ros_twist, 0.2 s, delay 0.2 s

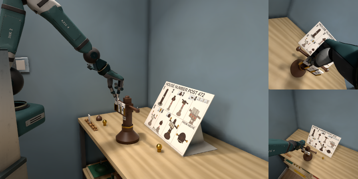R 358 -355 1055, 5 -4 -100, 60 -80 6, 0, tips 15 38 124, 16 53 126, 6 45 62. Base. Camera -612 -610 1278, 97 16 -19, 17 -99 0

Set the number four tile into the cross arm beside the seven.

twist: {linear: {x: 0.002, y: -0.002, z: -0.003}, angular: {x: 0.00, y: 0.00, z: 0.00}}
gripper: {position: 0.000}
thumb: {thumb_x: 0.000, thumb_y: 0.000, thumb_z: 0.000}
index: {index_x: 0.000, index_y: 0.000, index_z: 0.000}
middle: {middle_x: 0.000, middle_y: 0.000, middle_z: 0.000}
cmd_vel: {linear: {x: 0.000, y: 0.000}, angular: {z: 0.00}}
